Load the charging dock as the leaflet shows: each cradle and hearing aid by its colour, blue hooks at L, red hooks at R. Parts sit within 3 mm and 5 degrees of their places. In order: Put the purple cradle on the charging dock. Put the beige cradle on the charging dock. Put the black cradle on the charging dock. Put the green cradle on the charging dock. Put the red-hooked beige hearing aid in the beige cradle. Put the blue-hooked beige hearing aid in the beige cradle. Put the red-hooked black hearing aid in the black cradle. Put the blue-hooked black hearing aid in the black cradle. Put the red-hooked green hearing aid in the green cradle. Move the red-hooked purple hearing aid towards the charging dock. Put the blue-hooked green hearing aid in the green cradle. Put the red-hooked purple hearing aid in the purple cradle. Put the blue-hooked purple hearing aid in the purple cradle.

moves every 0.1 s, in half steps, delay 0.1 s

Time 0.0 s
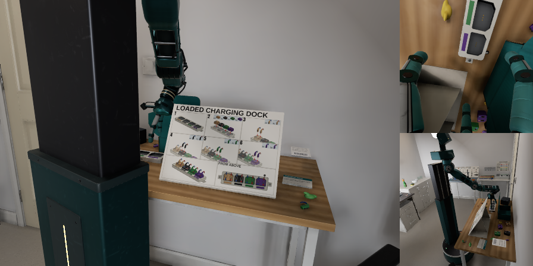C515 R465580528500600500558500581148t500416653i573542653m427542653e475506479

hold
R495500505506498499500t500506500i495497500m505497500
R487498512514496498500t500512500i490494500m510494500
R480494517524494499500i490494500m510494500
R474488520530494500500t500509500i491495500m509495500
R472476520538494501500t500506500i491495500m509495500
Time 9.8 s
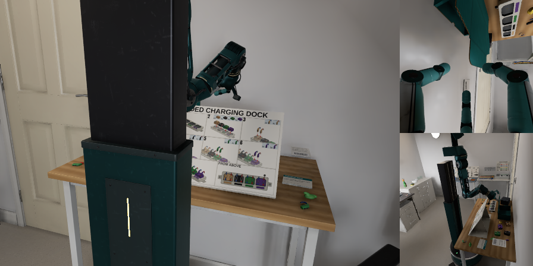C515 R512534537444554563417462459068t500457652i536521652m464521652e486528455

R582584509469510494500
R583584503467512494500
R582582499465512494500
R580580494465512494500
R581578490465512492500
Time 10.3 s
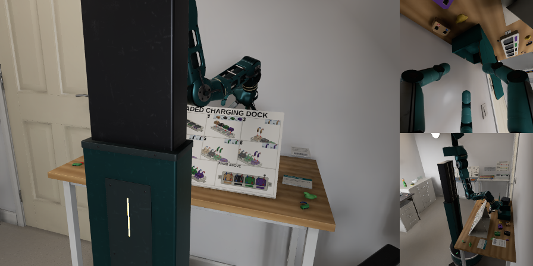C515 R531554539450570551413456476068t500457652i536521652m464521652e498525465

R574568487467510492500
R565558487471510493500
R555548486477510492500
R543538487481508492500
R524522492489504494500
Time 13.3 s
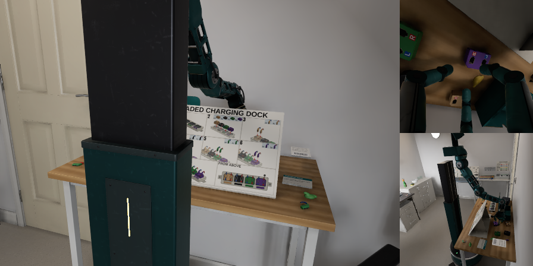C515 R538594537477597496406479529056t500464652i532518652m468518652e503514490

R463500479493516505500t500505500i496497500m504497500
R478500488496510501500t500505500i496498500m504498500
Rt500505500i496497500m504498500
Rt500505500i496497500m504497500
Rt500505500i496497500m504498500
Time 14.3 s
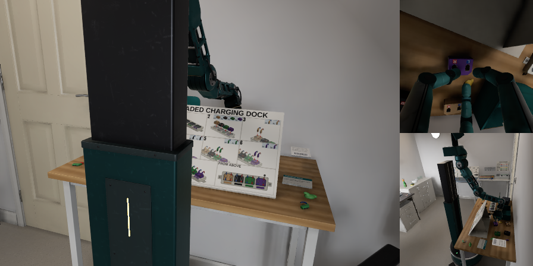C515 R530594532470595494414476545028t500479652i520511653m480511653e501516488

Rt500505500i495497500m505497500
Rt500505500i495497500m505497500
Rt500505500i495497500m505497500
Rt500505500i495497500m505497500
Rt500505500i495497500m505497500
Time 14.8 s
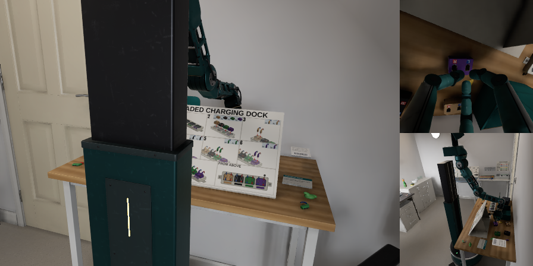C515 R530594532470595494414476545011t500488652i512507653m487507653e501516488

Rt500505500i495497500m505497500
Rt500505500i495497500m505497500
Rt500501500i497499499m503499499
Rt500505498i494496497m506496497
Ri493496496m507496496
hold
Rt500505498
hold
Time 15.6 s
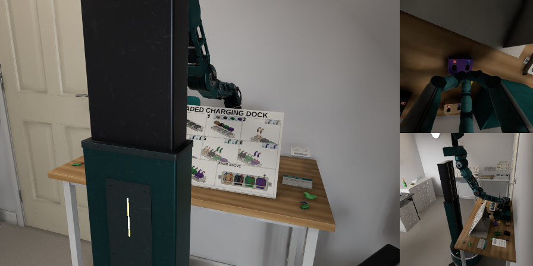C515 R530594532470595494414476545000t500493653i507504653m493504653e501516488

R498508498
R495526495502500502500
R493538495
R496536497
R502526498i494497497m506497497
R507514497
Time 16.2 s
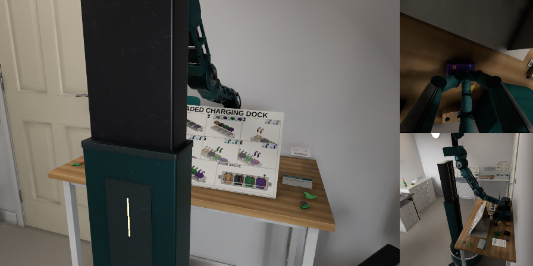C515 R529600531469595495414474544000t500493653i507504653m493504653e502515489

R513510494t500511494i484491490m515491490
R523510488t500520487i473484479m527485479
R531510485t500526481i466480469m534481469
R536508480m533481470
R538508479
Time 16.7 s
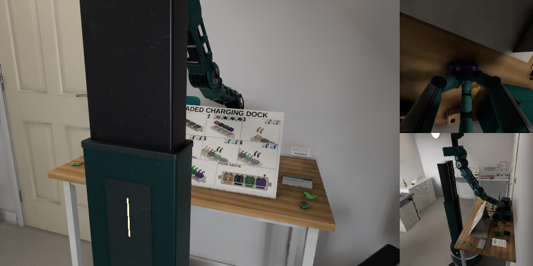C515 R533601530469595496414474544000t500495652i506504653m494504652e504514490

R534508480
R530508483
R523508486
R514506490
R505502493
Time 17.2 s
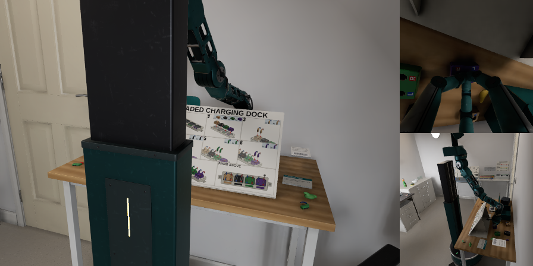C515 R541601526469595496414474544000t500495651i506503653m494503652e509513489

R501494496
R500484498
R500480500t500526482
R498488500
R498496500
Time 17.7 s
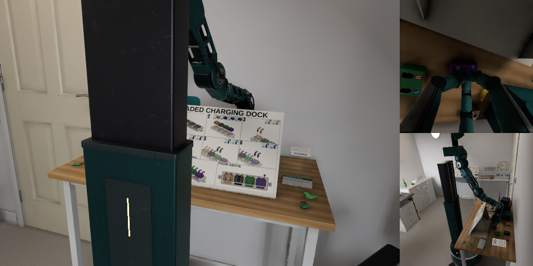C515 R542599525469595495414474544000t500495652i506503653m494503652e508514487

hold
hold
R498510500i468482470m532482471
R496518499t500520486i474485477m526485478
R496518499t500514491i481489485m518489486
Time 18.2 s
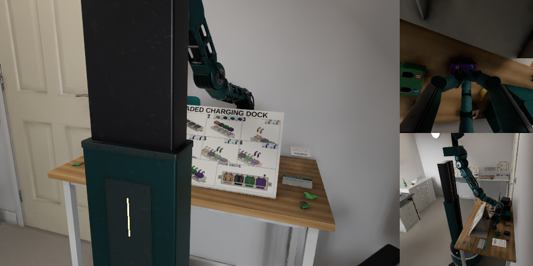C515 R542599525469595495414474545000t500495652i506503653m494503652e508514487

R500514502t500507495i489494492m510494493
R501508504502500498500t500501499i498499498m502499498
R501508506t500505497i491495495m508495495
R504506513505500497500t500516491i478488484m521488485
R504506523509502497500t500525483i468481471m531482472
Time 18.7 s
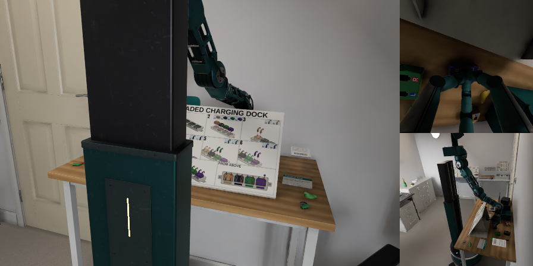C515 R542601526470595496414475544000t500494651i507504653m493504652e508513489

R505506527511502498500i468481471m532482472
R506506532511502496500t500525483
R506506534513502494500
R506506536513502494500
R506506536513502494500t500526483i468481471m532481472
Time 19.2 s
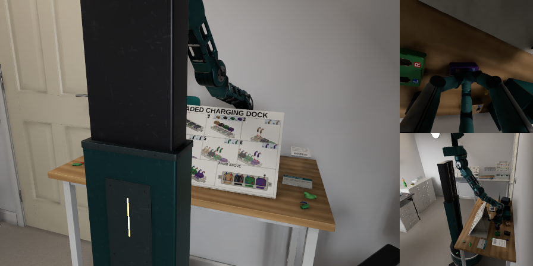C515 R544601533474596505414474543000t500495651i506503652m494503651e509512490

R506506534513502494500
R505504529511500496500
R504506525511500498500
R503506519
R502506511504502499500
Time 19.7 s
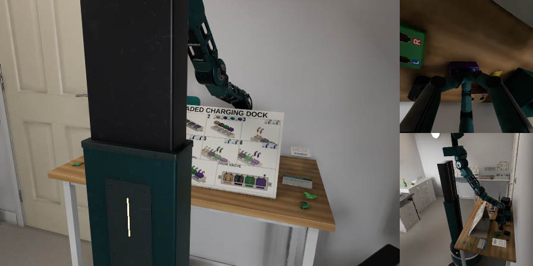C515 R546601541478596515413473541000t500495651i506503652m494503652e509511492

R499502506
R500496502
R500486502
R500480500
R498484500
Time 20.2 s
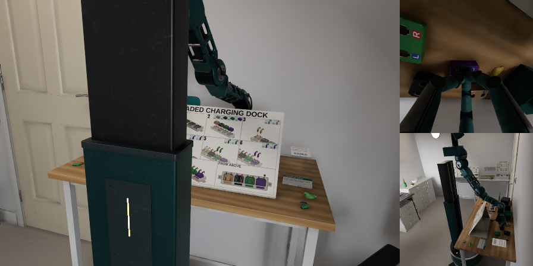C515 R546600543478596517413473541000t500495652i506503652m494503652e508512491

hold
hold
hold
R502498502499490496500t500525483i469482472m531482472
R502496502496480489500t500511491i482490484m518490484
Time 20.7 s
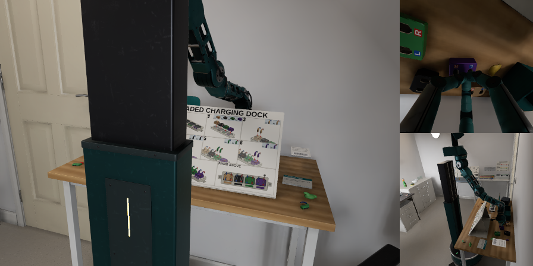C515 R546598543478596517413473541000t500495652i506503652m494503652e508513490

R500494502493472482500t500484499i510506498m490506498
R499492504489468480500t500464501i526515501m474515501
R501490506490466478500t500466502i532518502m468519502
R499492506490468478500t500474502
R499494504491474482500t500490500
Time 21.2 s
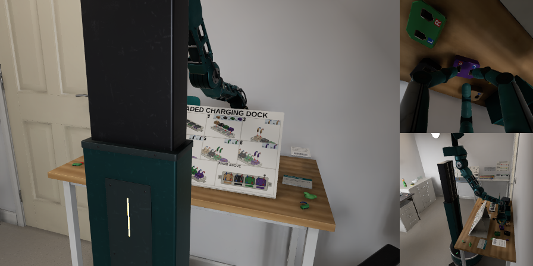C515 R546596543490599506403489519044t500466652i525514652m476514652e503514490

R499494504492480486500i505503500m495503500
R500496502496488491500t500499500i501501500m499500500
Rt500501500
hold
Ri499499500m501499500
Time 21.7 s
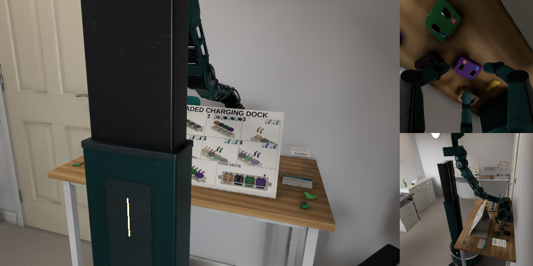C515 R547595544500600500400500504071t500457652i538522653m462522653e500516489

R500504498t500501500
R500516498
R498530500
R498536502
R500536502
R500528500
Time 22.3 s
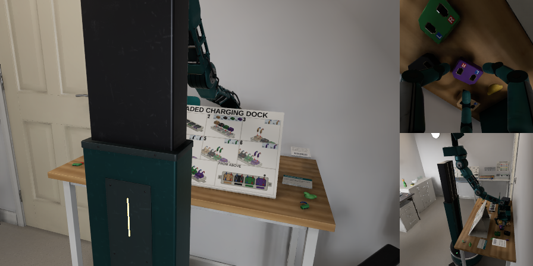C515 R546600544500600500400500504069t500458653i537521653m463521653e501514492

R500516500
R500506500502500500500
R500502500
hold
hold
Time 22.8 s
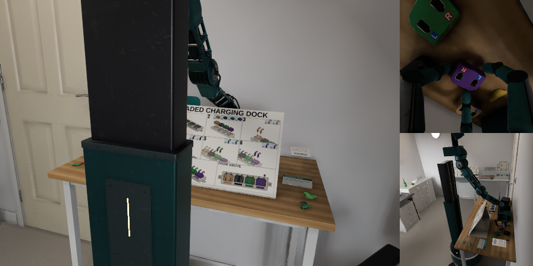C515 R546605544500600501400500504069t500458653i537521653m463521653e503512495

Rt500503500i497498500m503499500
Rt500505500i495497500m504497500
Rt500505500
Rt500505500i495497500m505497500
Rt500505500i495497500m505497500
Rt500505500i495497500m505497500
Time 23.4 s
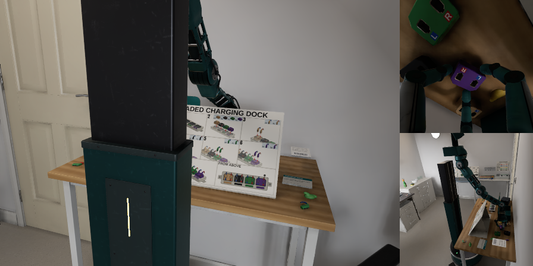C515 R546605544500600501400500504058t500463653i532519653m467519653e503512495

Rt500505500i495497500m505497500
Rt500501500i499499500m501499500
Rt500505498i493496497m507496497
Rt500510497i486492495m513492495
R500498500t500514495i482490492m518490493
R500490500i483490493
R500478500
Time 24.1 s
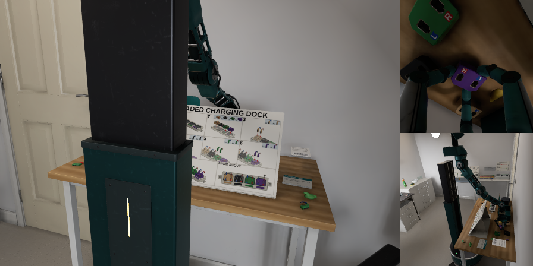C515 R546604544500600500400500504047t500468652i527516652m472516652e503512494

R500462500500502500500
R498450498502504502500
R495434493508514510500
R488424488517524517500
R477414482521524518500
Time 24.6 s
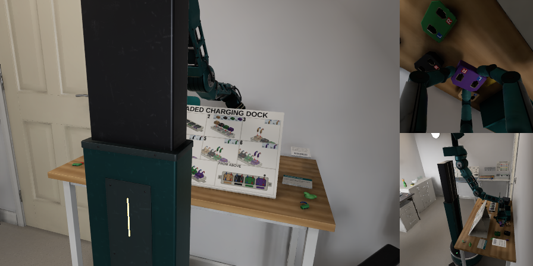C515 R545591543496600505401495512047t500469652i527516652m472516652e500517487

R469408478522520514500
R458396474519510506500
R448388472518502499500
R438386472519498493500
R432388473524498492500
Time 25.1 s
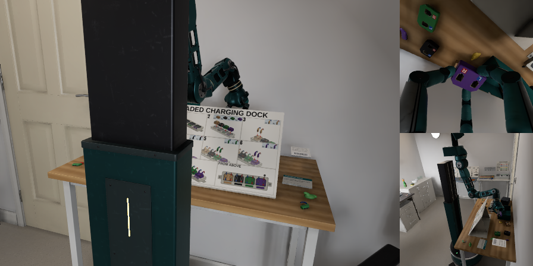C515 R535564537492596525403487521047t500469652i527516652m472516652e492524472

R423394474529502495500
R415402476536506501500
R402416480534500504500
R389432486525490509500
R379456496510474510500
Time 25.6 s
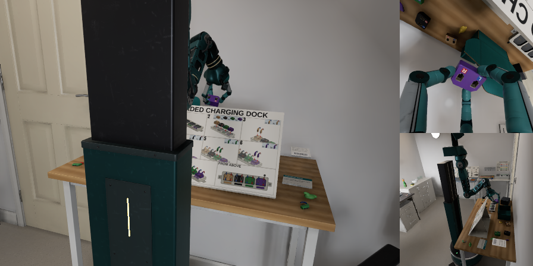C515 R515540532496587549403485518047t500469652i527516652m472516652e482528458

R373480507500462510500
R370500511496460509500
R368514511494464511500
R371534507494478511500
R377552504492492511500
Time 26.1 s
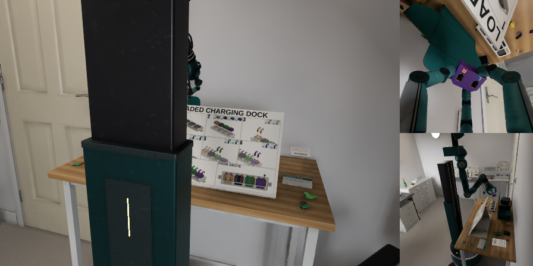C515 R478536533473585546404476488047t500469652i527516652m472516652e479528456

R388574502493508507500
R402592504491522503500
R426612507486530497500
R452622509481532492500
R478628510472526487500
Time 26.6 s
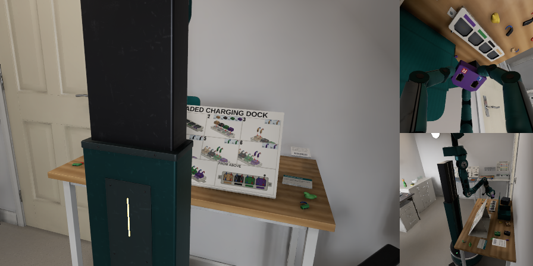C515 R453559534478589541404474505047t500469652i527516652m472516652e477528456

R494622511464518483500
R502602511462512483500
R507582507462510485500
R509560504466510488500
R510544500473510491500
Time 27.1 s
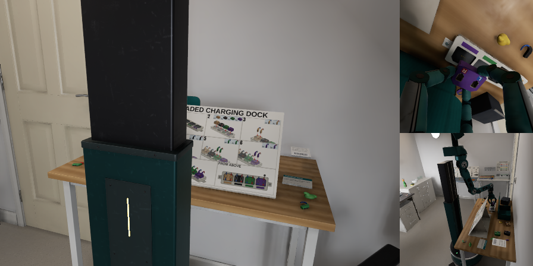C515 R453587536496599513403493525047t500469652i527516652m472516652e468524472

R509534497483506495500
R505528497489504496500
R503518496i483491493m517492493
R500506498i483492493m517492493
Ri483492493m517492493
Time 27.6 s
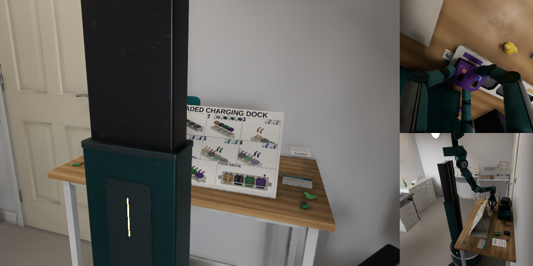C515 R454595535500600500405500530047t500469652i527516652m472516652e464520483

Ri483492493m517492493
R500502500i483492493m517492493
R503514505i483492493m517492493
R504524509500498500500i483492493m517492494
R503524509i483492493m517492494
R501520504i483492493m517492493
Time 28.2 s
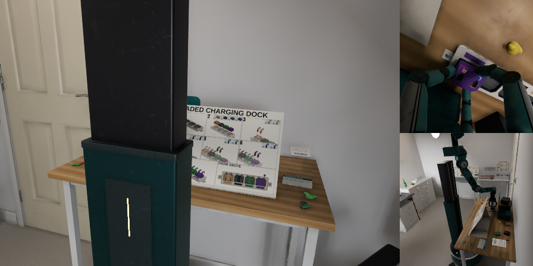C515 R455598536500600500404500529047t500469652i527516652m472516652e464519484

R502514502i483492493m517492493
R502508500i483492493m517492493
R500508500i483492493m517492494
R500510500i483492493m517492494
R500510502i483492493m517492494
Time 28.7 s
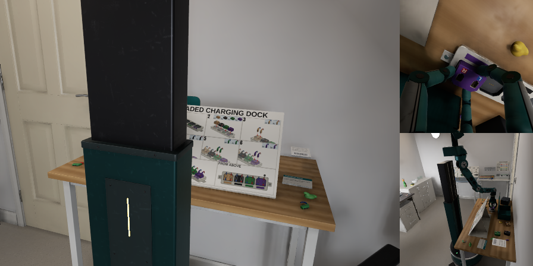C515 R455601536500600501404500529047t500469652i527516652m472516652e463518486

R500506500i483492494m517492494
R500504500i483492494m517492494
Ri483492494m517492494
Ri483492494m517492494
Ri483492494m517492494
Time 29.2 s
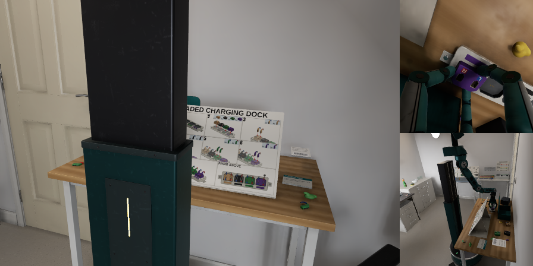C515 R455602537500600500404500529047t500469652i527516652m472516652e463518486

Rt500509498i487494496m513494496
Rt500503499i495498499m505498499
R500502500500500500500t500499500i501500500m499500500
Rt500499500i501501500m499501500
Rt500498500i502501500m499501500
Rt500498500i502501500m498501500
Rt500494500i505503500m495503500
Rt500493500i507504500m493504500
Rt500492500i507504500m493504500
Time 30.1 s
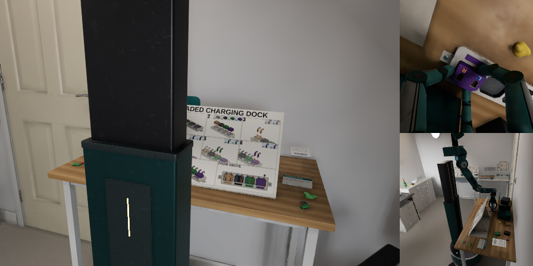C515 R455602537500600500404500529056t500464652i531518652m469518652e463518486

Ri506504501m494503500
R500498500t500499500m496502501
R500484500t500502500i504502501m500500501
R500468500i502501500m502499500
R500458498i498499500m503498500
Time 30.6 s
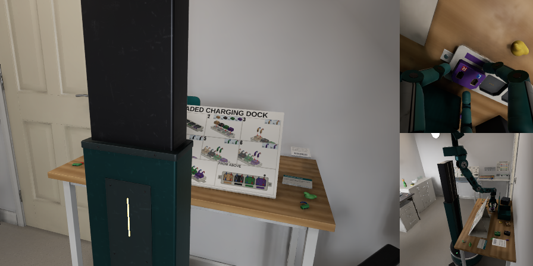C515 R455601537500600500404500529069t500458652i537522653m462522653e463518486

R500458498
R500472498
Ri498499500
hold
hold
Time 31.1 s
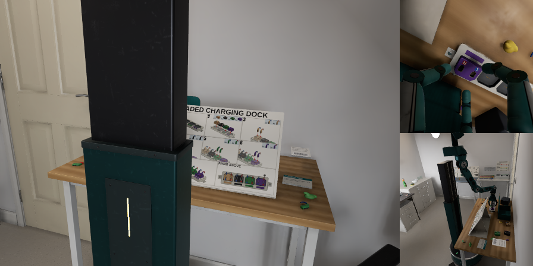C515 R455593536500600500404500529065t500460652i535520652m465520652e465520483

R500500502
R500500502502500500500
R496498501509504504500
R492498499519508506500
R490498498531514510500
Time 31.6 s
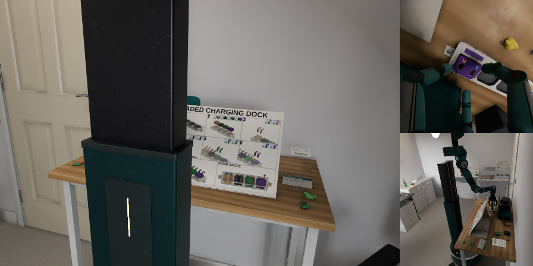C515 R454593537499600505405497531064t500460652i535520652m465520652e465521482

R490494500538520515500
R492490501543528520500
R494490501545536522500
R502490502542544524500
R508490501536552525500
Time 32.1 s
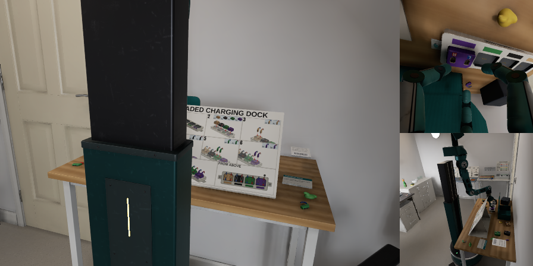C515 R452591538491590542417469547064t500460652i535520652m465520653e472526465

R516492501531558520500
R524496502524562513500
R532502504517566507500
R538506503511568504500
R538512505508566501500
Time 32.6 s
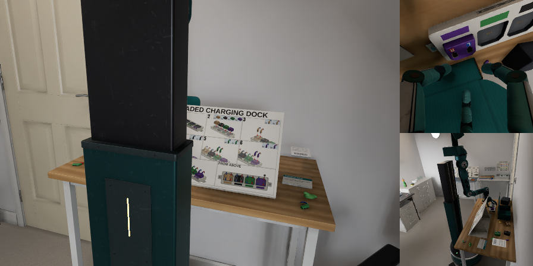C515 R458589539511577563457447573064t500460652i535520652m465520653e475528458

R537516507504562501500
R535518508500556498500
R533518508499548496500
R531516508497536493500
R529512509497526491500
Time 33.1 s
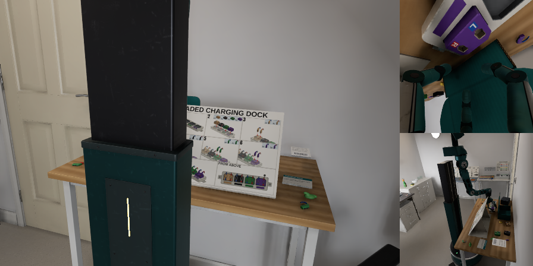C515 R469594540543575551497445583064t500460652i535520652m465520653e472526467

R517506505497514493500
R506502501
hold
hold
R503506509
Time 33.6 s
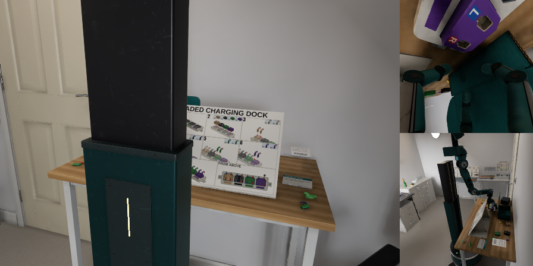C515 R472595541550574546502446584064t500460652i535520652m465520653e470525472

R505514515
R507518519
R505518519
R504510521500502500500
R506504523
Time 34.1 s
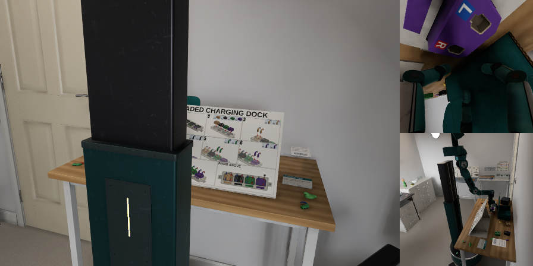C515 R473599545550574545502447584064t500460652i535520652m465520652e469523476

R506500525500502502500
R506500525500502502500
R506500525500502500500
R506500521500502500500
R501500508500502500500
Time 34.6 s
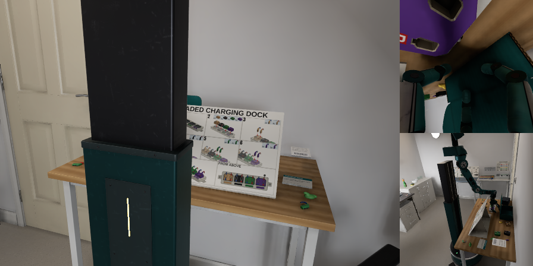C515 R475599551550574545504446584064t500460652i535520652m465520652e467520484

R495496493
R491480474
R490466464
R493474472
hold
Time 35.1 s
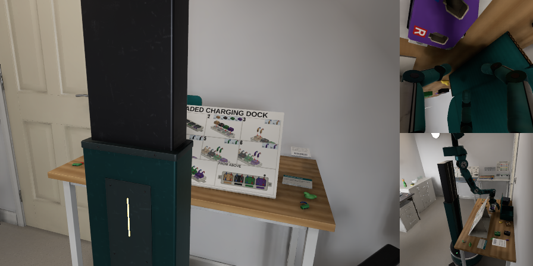C515 R473594547551574544505446584064t500460652i535520652m465520653e468522479

R500500500
hold
hold
hold
R486496485503502507500t500504500i496498500m504497500
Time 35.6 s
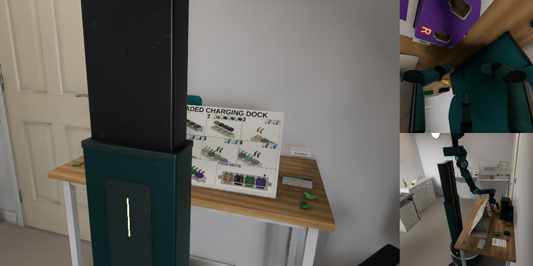C515 R473594547551574544505446584064t500460652i535520652m465520653e468523478

R470492472506504513500
R457490458506504521500t500504500i496498500
R447488448507504528500t500504500i496498500m504497500
R437482436508504536500t500504500i496498500m504497500
R428478426506502544500t500504500i496498500m504498500
